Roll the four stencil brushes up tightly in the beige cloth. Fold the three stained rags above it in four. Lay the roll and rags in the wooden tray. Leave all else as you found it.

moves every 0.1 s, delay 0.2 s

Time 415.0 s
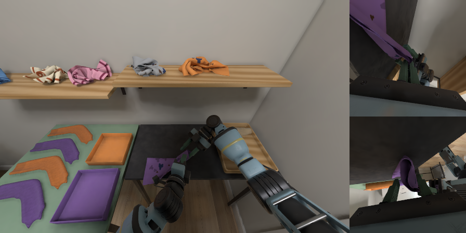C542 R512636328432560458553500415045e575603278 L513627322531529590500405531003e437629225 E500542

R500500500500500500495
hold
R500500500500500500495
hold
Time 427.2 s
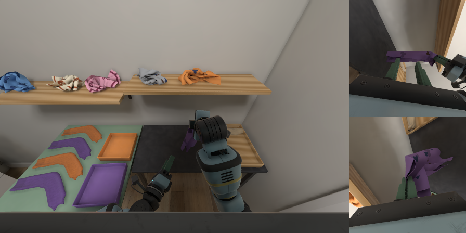C542 R526597347500564577493577436002e548621261 L497624317537509593545411490040e404622241 E500542

R502497499500504500500 L506510504508499513500
R502496499500504500500 L506510505509499512500
R502496499500503499500 L506511505509499512500
R502496499500503499500 L506511504508499512500
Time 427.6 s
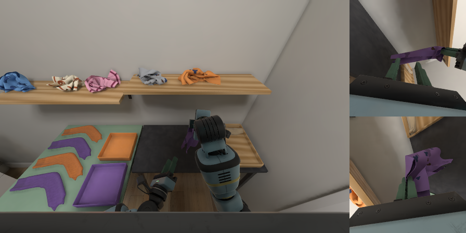C542 R527596347505563577490577437002e547621261 L499628318534504594560422482040e407623242 E500542

R502496499500504499500 L506510504508499512500
R502496499501504499500 L506510505508499512500
R502496499501504499500 L506510505508499512500
R503496499500504499500 L506510504508499512500
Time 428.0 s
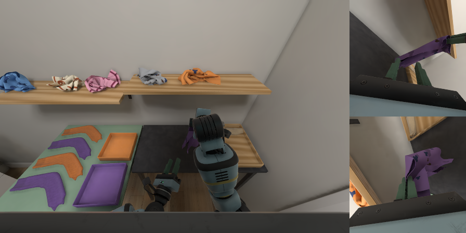C542 R528594346510563577487578438002e546620263 L502633321532497595575440473040e412625245 E500542

R503497499500503499500 L506510504508499513500
R503497499500503499500 L506511505508499513500
R502496499500503499500 L506511505508499512500e509500509
R502496499501504499500 L506510504508499512500e510499509
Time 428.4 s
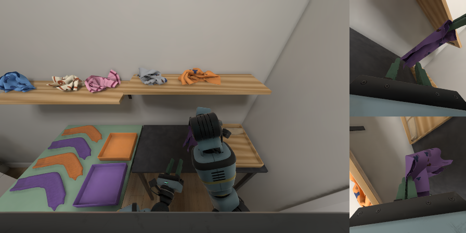C542 R529592346515563577486578439002e545619263 L505637322532492594584456468040e415625246 E500542

R502496499501504499500 L506510504508499512500e510500507
R502496499500504499500 L506510504509499512500
R502497499500503499500 L507511504508499513500
R502496499500503500500 L506509505508499512500
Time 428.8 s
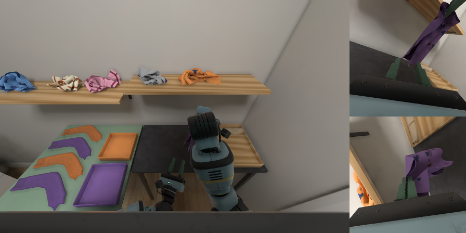C542 R530591346520562576483579441002e544618264 L508641325532486594591476465040e420625250 E500542

R502497499500503500500 L505508503507499510500
R502498499 L504506502504500507500
R501499499500501499500 L502503501502500503500
hold
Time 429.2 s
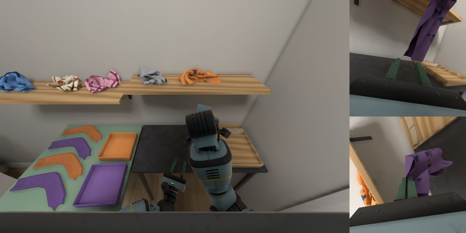C542 R530589345524562575481579441002e543618265 L510646326534480592594497465040e424625252 E500542

L500501500
hold
hold
hold
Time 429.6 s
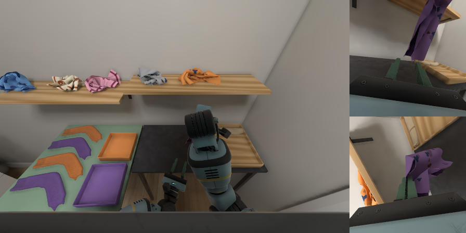C542 R531589345525562575481579441002e543617266 L511646326534479592594500465040e425625252 E500542

hold
hold
hold
R500498500501500500500 L500497502500503500535
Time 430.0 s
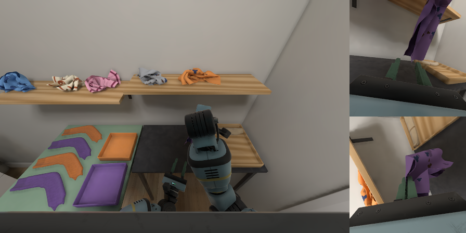C542 R531589345525562575481579441002e543617266 L511646326534479592594500465040e425625252 E500542

R500495500 L499493505500507500500
R500492500501500500500 L498489509500511501500
R500491501502500500500 L499487511500514500500
R500490501502500499500e502497506 L498486512500515500500
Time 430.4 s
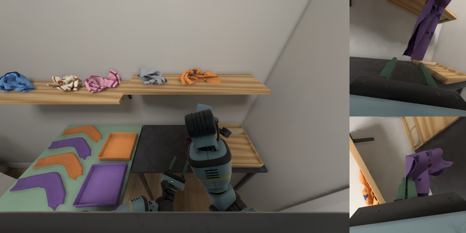C542 R531587345525561575481579442002e543617266 L511644328541479589591500458064e423624254 E500542

R500490500502500499500e502496507 L499486512500515500500
R500489500 L499485512500515500500
R500489500502500500500 L499485511500516500500e481477527
R500489500 L497484512500516500500e482474528
